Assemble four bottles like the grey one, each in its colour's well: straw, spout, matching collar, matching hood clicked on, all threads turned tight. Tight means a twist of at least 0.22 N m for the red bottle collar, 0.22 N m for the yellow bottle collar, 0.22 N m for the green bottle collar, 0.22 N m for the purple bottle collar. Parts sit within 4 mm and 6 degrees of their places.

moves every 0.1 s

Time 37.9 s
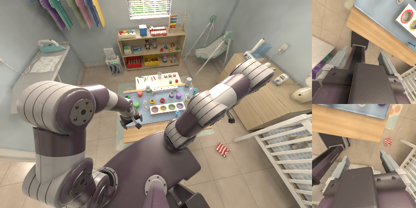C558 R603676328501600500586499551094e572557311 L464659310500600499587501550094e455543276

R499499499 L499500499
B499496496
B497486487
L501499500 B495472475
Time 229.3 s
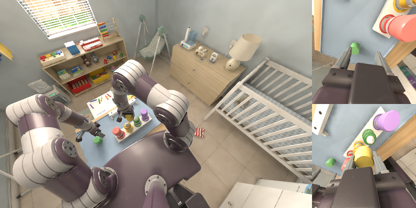C558 R451677333501600501600499500052e479560312 L396694306501600500580499440072e406572287

R475512475 L459533484500462501500
R486515485499501501500 L464534486500464500500
R494511494 L475530490500474500500
L486524494500485501500
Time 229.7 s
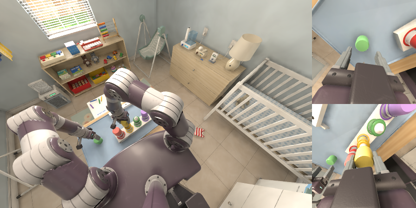C558 R443682325500600500600500498052e474564309 L380709300501600501600499491072e394585285

L494514497500493501500
L498506499
hold
hold
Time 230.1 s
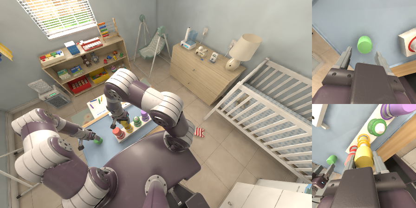C558 R442682324500600500600500498052e473564309 L379712299501600501600499497072e392589285

hold
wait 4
L500500501
hold
hold
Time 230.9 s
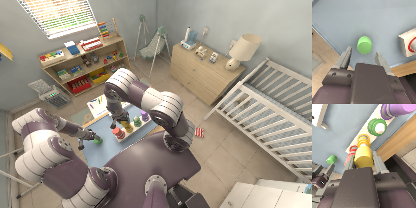C558 R442683324500600500600500498052e473564309 L379712300500600501600500497072e393589285

hold
R499508500 L501508501
R499518501 L502517502
R500524502 L502527502
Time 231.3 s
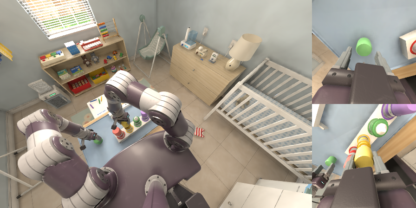C558 R442687325500600500600500498052e472567310 L379717300500600501600500497072e392592286

R499523502 L501530501
R500519501 L501526500
R500514500501500500500 L500519499
R500512499 L500510500
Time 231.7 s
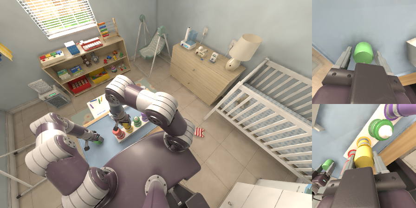C558 R442695325500600500600500498053e469574311 L380727300501600500600499497072e392602287

R499512499 L500504499500499501479
R500515500
R500519500 L500500500500500500500
R499512500
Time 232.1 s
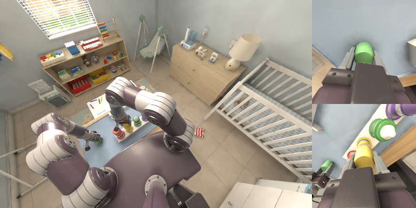C558 R442698326500600500600500498054e467577312 L380728301500600501600500498053e391603288

hold
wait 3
L498500501
L497500502
hold
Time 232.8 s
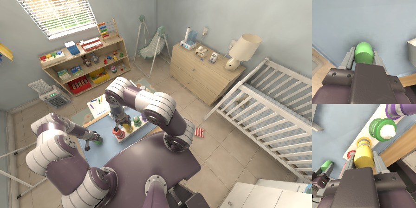C558 R442698326500600500600500498054e467577313 L379727301500600501600500498053e391603288

hold
L499501501
hold
R500510501 L499499501
R500506501 L499491501
R500501500500500500514 L499480501
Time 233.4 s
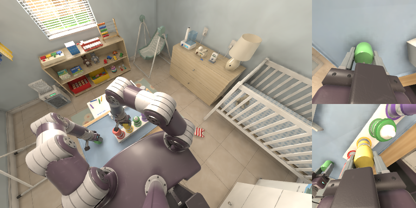C558 R442697326500600500600500498054e467576312 L379726301500600501600500498053e391601288

R500500500 L500467501
L503456502
L507450503500501500500
R500498499 L511449504499502499500
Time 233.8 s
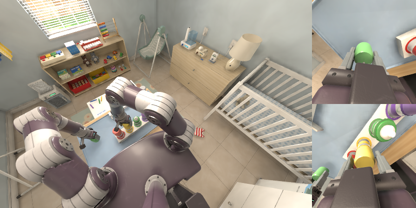C558 R442698325500600500600500498068e468576312 L381709301499600501600501497053e395585286

R500490500 L516450507499503499500
R500479500 L523453510500503499500
R500466500 L531458514500503500500
R503457500500500500526 L537464516500503500500
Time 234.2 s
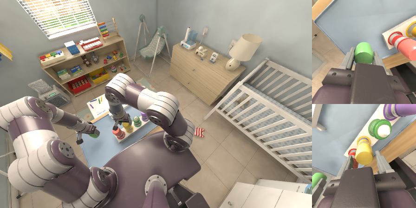C558 R442692325500600500600500498068e471570310 L388691304500600501600500494053e406567284

R514458504500497500500 L542473518499503499500
R526464508500493499500 L546479521
R539476512500491499500 L549486522500502499500
R547487515500491500500 L550491523500503499500
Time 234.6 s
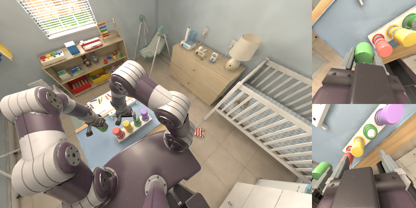C558 R452674328500600500600500506094e482556309 L408680314499600500599501490053e421559287

R551495516500490499500 L551495522500503499500
R553499516500490499500 L551495523501503499500
R552500517500490499500 L550496522501503498500
R553501516500490499500 L550496522500503498500
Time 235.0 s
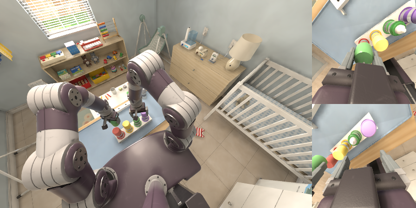C558 R474673335499600500598501520094e494552314 L429678322499600500599501485053e435558291

R552502516500490499500 L550497522500502499500
R552502516501490499500 L551499522500503499500
R551503515501491499500 L549503521
R546504514500492499500 L544507519501502499500
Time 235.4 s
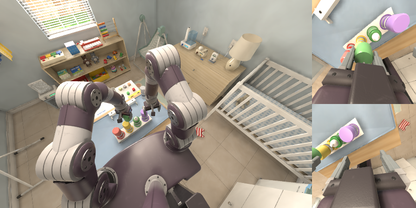C558 R496674342499600500594501534094e506551320 L450677331499600500598501482053e447561294

R535507511500493499500 L531512513501502499500
R523508507 L518514507
R511506503501498498500 L507510503
hold
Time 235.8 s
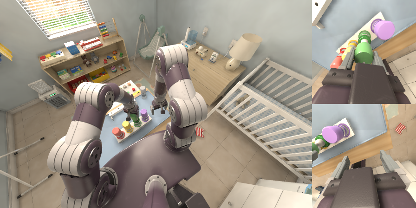C558 R506677345500600500592500540094e512552324 L459682335499600500598501480053e453566297

L499501499
hold
R500500499500500500500
hold
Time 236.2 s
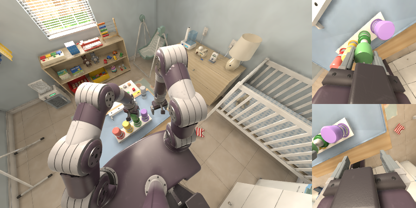C558 R507677345500600500592500540094e512553324 L459682335500600500598500480053e453566298

hold
hold
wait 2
L499499499
L500499498
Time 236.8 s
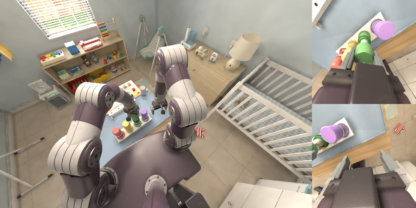C558 R507677345500600500592500540094e512553324 L459682335500600500598500480053e453566298

hold
hold
hold
L499509501
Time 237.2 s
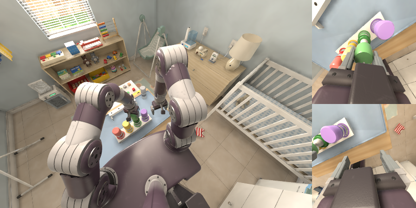C558 R507677345500600500592500540094e512553324 L459682335500600500598500480053e453566297

L500519502
L500524502
L500523502
L499520501
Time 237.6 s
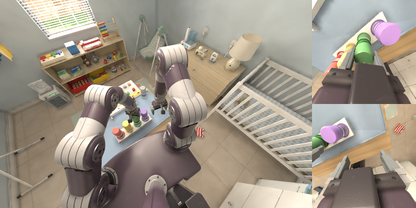C558 R507677345500600500592500540094e512553324 L459692336500600500598500480054e453573301

L499515499
L499512499
L499513499
L499517498
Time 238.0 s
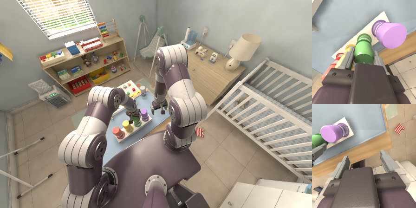C558 R507677345500600500592500540094e512553325 L459696337498600501598502480055e454577304

L500519499499500498504
L499512501
L499510498
R498499500 L499509497500500500500
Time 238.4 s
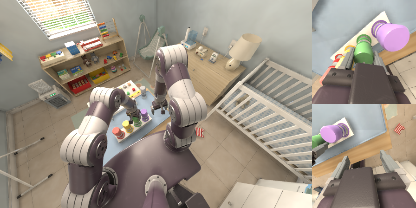C558 R507677345500600500592500540094e512553325 L459698337500600500598500480055e454579305

hold
hold
hold
L499505498
L499502498500500500513
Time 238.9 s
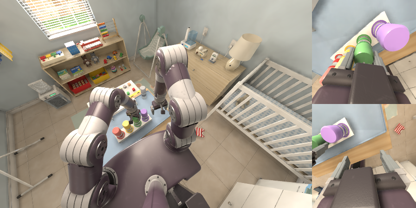C558 R507677345500600500592500540094e512553325 L459698337500600500598500480055e454579304

L499501498
hold
hold
L499497499
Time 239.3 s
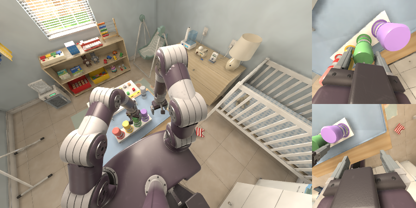C558 R506677345500600500592500540094e512553324 L459698336500600500598500480068e454579304

L499490499
L499480499
L499466499
L497457497499499500526
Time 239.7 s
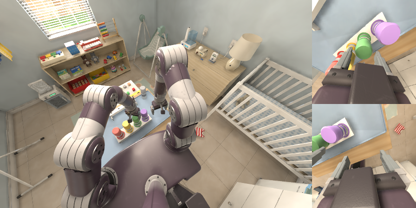C558 R506677345500600500592500540094e512553324 L459688336500600501598500480071e453572301

L488458491499494500500
L478464483500489500500
L468475474500485500500
Re501500500 L461485468499484500500e478477484
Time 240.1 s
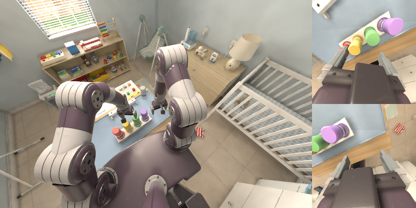C558 R506677345500600500592500540094e512553324 L449675328500600501600500497094e448559292

L457494465499483500500
L456499464499483500500
L456501463499483500500
L456501464499483500500
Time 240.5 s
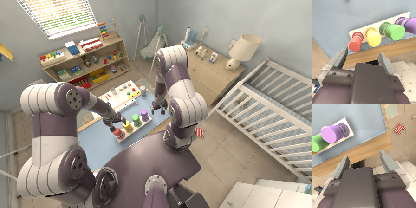C558 R507678345500600500592500540094e512554324 L432674313501600500598499521094e437554286

L456502464499483501500
L456502465500483501500
L457503465500484501500
L461504468499485500500
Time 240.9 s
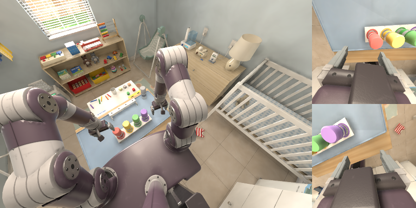C558 R507678345500600500592500540094e512554324 L414675300501600501590499543094e425552279

L471507475499489500500
L480509484499493501500
L490507492
L496503497
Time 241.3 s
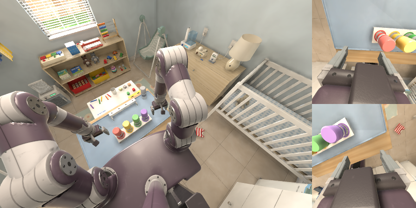C558 R507678345500600500592500540094e513554324 L408678294500600500586500551094e418554277

hold
hold
hold
hold
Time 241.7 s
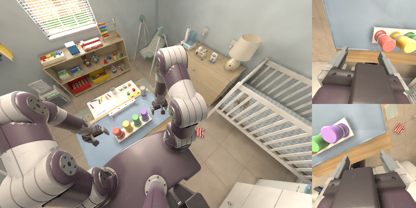C558 R507678345500600500592500540094e512554324 L408678294500600500586500551094e418554277

hold
hold
hold
hold
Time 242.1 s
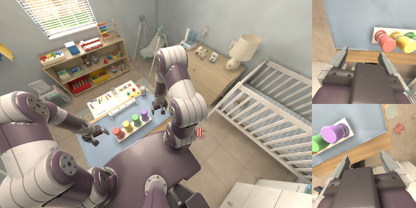C558 R507678345500600500592500540094e512554324 L408678294500600500586500551094e418554277

hold
hold
hold
hold
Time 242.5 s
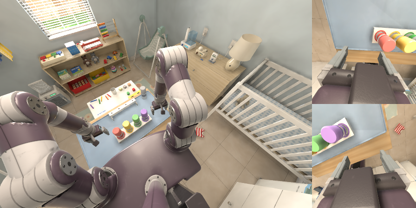C558 R507678345500600500592500540094e512554324 L408678294500600500586500551094e418554277

done
